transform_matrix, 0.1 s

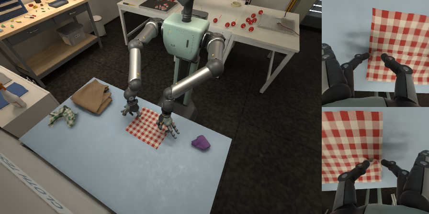R 684 -84 876, 0 -1 -100, 0 -100 1, 26, tips 0 -23 145, 23 100 132, 0 21 147, -23 103 129. L 684 162 874, 20 0 -98, 0 -100 0, 26, tips 0 22 145, 23 -101 131, 0 -21 146, -23 -101 130. Base. Camera 1146 393 1824, -53 -29 -80, -48 87 0
right matrix: 1.000 -0.001 -0.001 0.684 -0.001 -1.000 -0.010 -0.084 -0.001 0.010 -1.000 0.876; gripper: 0.026; thumb: 0.000 -0.023 0.145; index: 0.023 0.100 0.132; middle: 0.000 0.021 0.147; ring: -0.023 0.103 0.129
left matrix: 0.979 -0.005 0.205 0.684 -0.004 -1.000 -0.004 0.162 0.205 0.003 -0.979 0.874; gripper: 0.026; thumb: 0.000 0.022 0.145; index: 0.023 -0.101 0.131; middle: 0.000 -0.021 0.146; ring: -0.023 -0.101 0.130
base: 0.000 0.000 0.000

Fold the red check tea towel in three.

right matrix: 1.000 -0.001 0.018 0.688 -0.001 -1.000 -0.012 -0.085 0.018 0.012 -1.000 0.876; gripper: 0.023; thumb: 0.000 -0.021 0.144; index: 0.023 0.103 0.129; middle: 0.000 0.018 0.146; ring: -0.023 0.103 0.130
left matrix: 0.977 -0.013 0.211 0.691 -0.011 -1.000 -0.011 0.163 0.211 0.008 -0.977 0.874; gripper: 0.025; thumb: 0.000 0.021 0.145; index: 0.023 -0.103 0.129; middle: 0.000 -0.020 0.146; ring: -0.023 -0.103 0.129
